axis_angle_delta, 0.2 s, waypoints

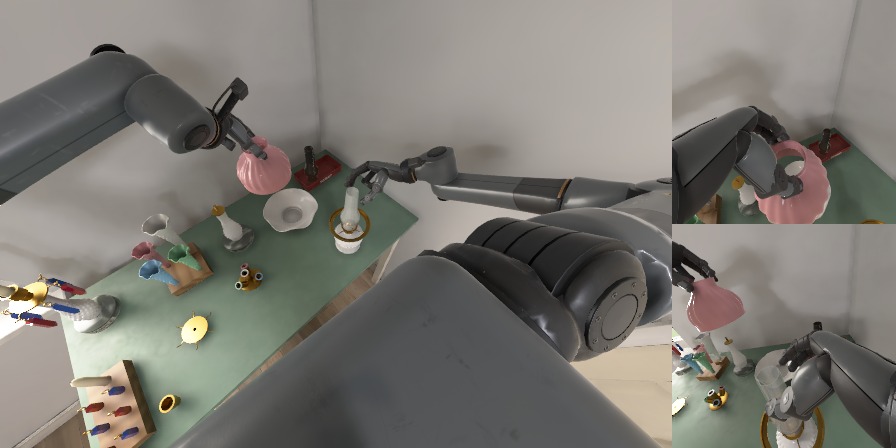R 415 -344 285, 8 76 -64, 99 -11 -1, 55, tips 17 10 124, 27 82 125, 6 83 125, -13 40 67. L 568 -146 441, 1 -50 -86, -100 -1 -1, 54, tips 17 -9 124, 27 -80 125, 6 -78 125, -14 -43 56. Base. Camera 107 -41 773, 44 -32 -84, -59 -80 0

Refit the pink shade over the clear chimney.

right position: -0.5 -3.1 2.1; rotation: 0.12 -0.57 -0.82 0.6; gripper: 5.5; thumb: 0.0 0.0 0.0; index: 0.0 0.0 0.0; middle: 0.0 0.0 0.0; ring: 0.0 0.0 0.0
left position: -2.7 -3.4 -0.4; rotation: 0.25 0.03 -0.97 1.6; gripper: 3.9; thumb: 0.1 -1.5 -0.1; index: -0.1 0.7 -0.1; middle: 0.0 0.7 -0.2; ring: 0.0 0.0 0.0
base: 0.0 0.0 0.0
